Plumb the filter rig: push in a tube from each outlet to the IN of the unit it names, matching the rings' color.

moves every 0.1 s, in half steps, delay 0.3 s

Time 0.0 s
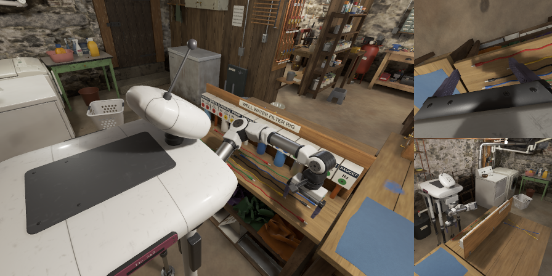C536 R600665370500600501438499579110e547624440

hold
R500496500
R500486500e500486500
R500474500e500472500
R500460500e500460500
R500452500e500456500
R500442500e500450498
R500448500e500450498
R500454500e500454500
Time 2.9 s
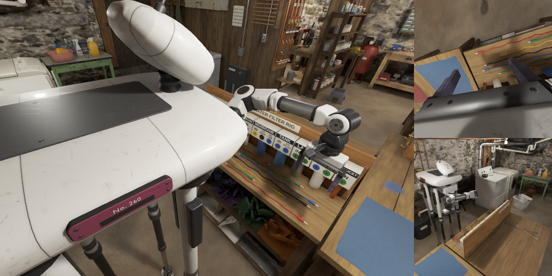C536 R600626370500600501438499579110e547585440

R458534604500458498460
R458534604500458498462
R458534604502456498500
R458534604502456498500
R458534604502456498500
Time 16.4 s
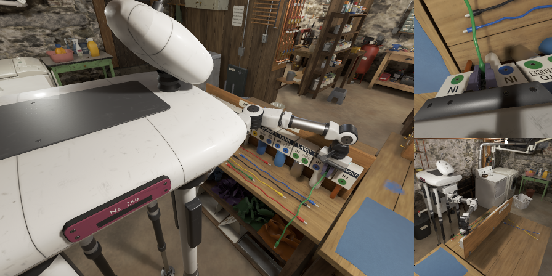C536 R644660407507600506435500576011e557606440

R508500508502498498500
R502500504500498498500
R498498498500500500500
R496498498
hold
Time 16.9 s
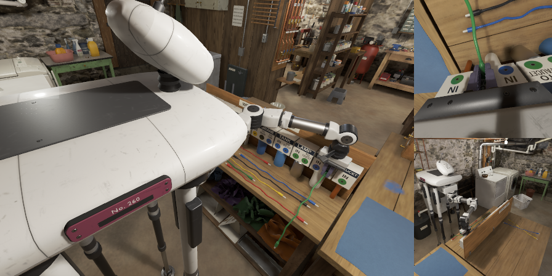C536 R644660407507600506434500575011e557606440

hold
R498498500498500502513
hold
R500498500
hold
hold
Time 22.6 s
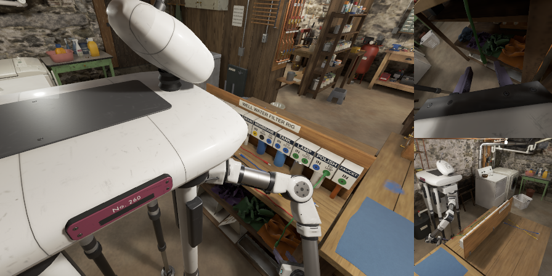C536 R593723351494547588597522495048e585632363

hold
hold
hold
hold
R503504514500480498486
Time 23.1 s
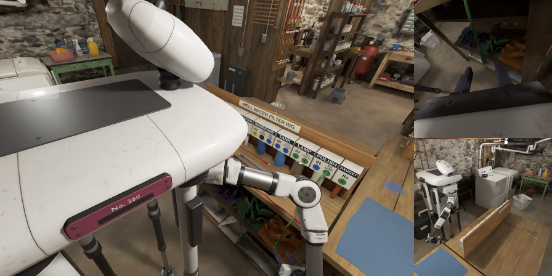C536 R593723351494547588597522495048e584625355

R504510530502462496500
R504516542502456496500
R498520544502466496500
R494520542500480498500
R492518536500492498463
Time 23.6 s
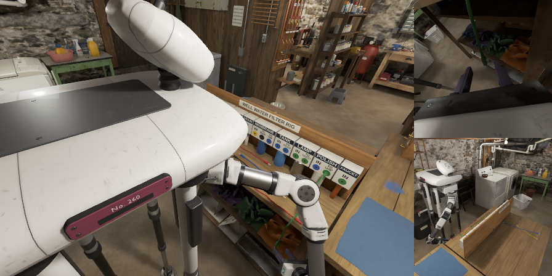C536 R594724354484547587598521507048e585627358

R493512520
R496504508500500500500
R500500500
hold
hold
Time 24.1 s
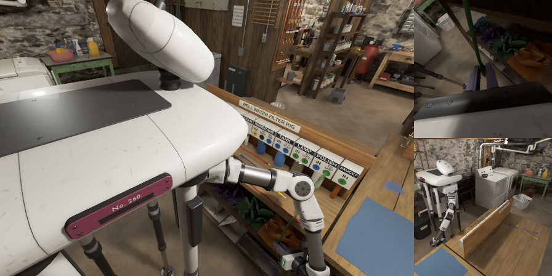C536 R593728363470547583595518524012e585630365

hold
R492470492500512500500
R487438485498524500500
R489406481492538498500
R493394486488546497500
R503392490482554499500e492384544
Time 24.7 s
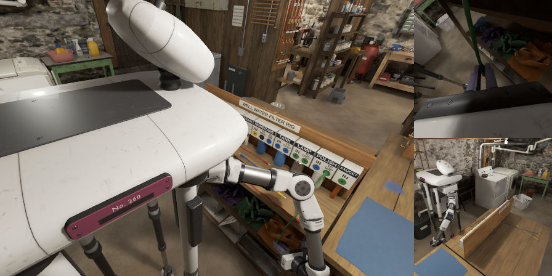C536 R592727363472547584596519521011e585628365

R508398492478558501500e488404575
R512402495476560505500e484424603
R510402493476560507500e476430609
R510404493477558509500e469444618
R508402492477558509500e459454624
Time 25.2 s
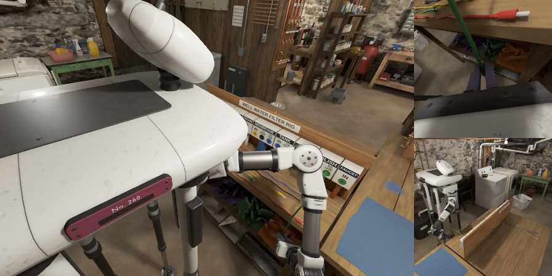C536 R591702360508558581596517478011e584601373

R508402492479560513500e449462629
R507402490481562515500e442484635
R507402490483562517500e436502635
R507404490485562519500e434522630
R506406494487564521500e425516616
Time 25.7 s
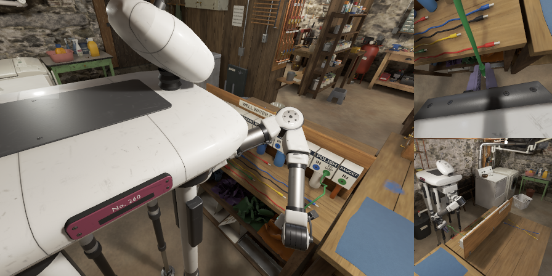C536 R593677358539574555570514430011e576587403

R504410500489566521500e420512604
R503420510493568524500e419512592
R505434520495570526500e425530582
R508448537499570526500e432544572
R511460551501570524500
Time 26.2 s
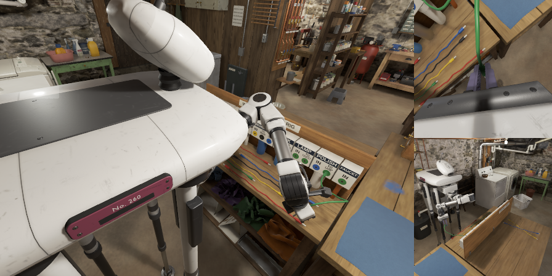C536 R594655356546585524526513404011e558588433

R512474567505570524500e441538553
R514486579509570523500e450530539
R515494591513570521500
R515500597515570521500
R516502601517570519500
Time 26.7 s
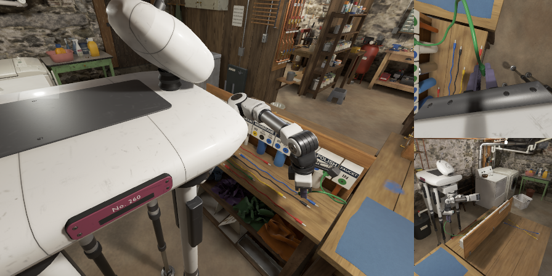C536 R596640366530595496459509409011e541598450

R518502601519570517500
R520502603521570513500e478478505
R520502603524572509500e470450500
R520500605526572507500e468448500
R522500603526572505500e476472503
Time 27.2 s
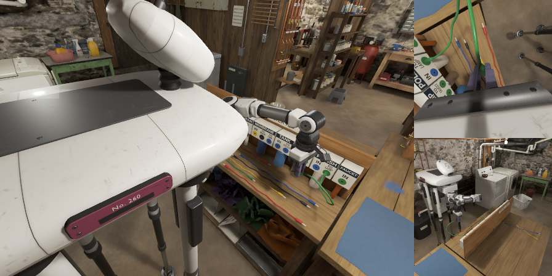C536 R600640390509599496413506450011e533604456

R524506600526572501500
R523514589526572497500
R518534569526572495500
R515554547527572491500
R513576525525570489500
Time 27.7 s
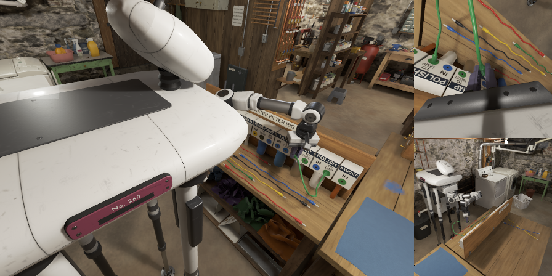C536 R605640416505599513401503511011e527596457

R513584513521566487500
R521570515515548491500
R531544522506526494500
R525520517502510498500
hold
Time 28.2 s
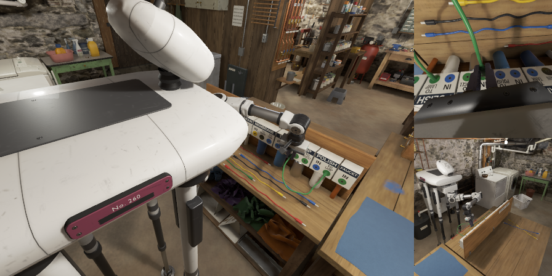C536 R609652428521594525422501562011e519604461

hold
hold
hold
hold
R504498504
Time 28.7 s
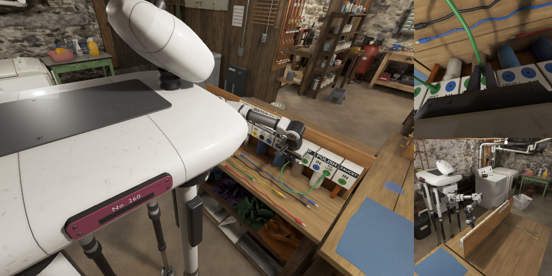C536 R613661431529592525434500575011e518608462

R510498507
R513498511
R513500511500500498500
R511500513
R511500511
R508500508
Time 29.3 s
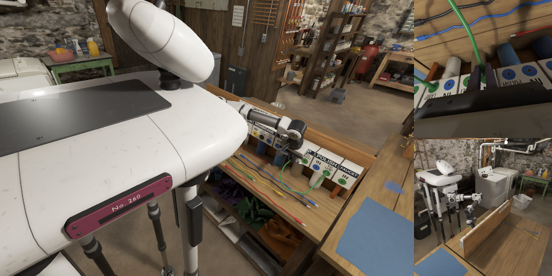C536 R615660433529592525434500575011e519607462

hold
R504498504502500498500
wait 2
R510500509
R513500513502500496500
R517502517504500496500
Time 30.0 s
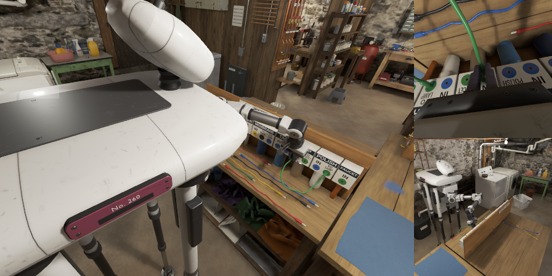C536 R617661434529592525434500575011e520608462

R519502519504500494500
R521502519
R525502523504498494500
hold
hold
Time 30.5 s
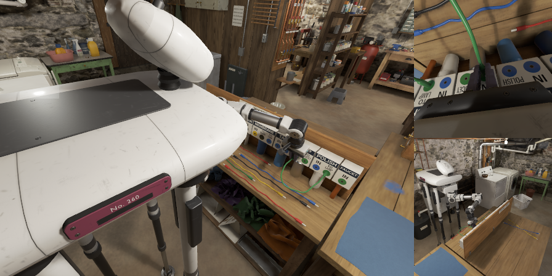C536 R618661435530592526434500575011e520608461

hold
R519502519
hold
R515500515502500496500
R509500511502500498500
